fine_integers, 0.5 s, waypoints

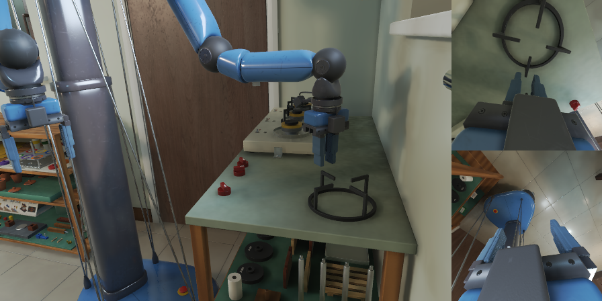R 216 -220 175, 0 0 -100, 0 -100 0, 94. L 571 304 95, -1 0 -100, -35 -94 0, 24. Base. Camera 957 -358 384, -71 63 -32, 68 73 -7
21555,-22016,17479,-31416,0,12,9400,57053,30382,9501,-30904,5561,130,2400,0,0,0

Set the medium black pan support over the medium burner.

21517,-21980,17498,-31417,1,4,9400,57128,30267,5158,-30894,5969,-91,2400,-16,17,1
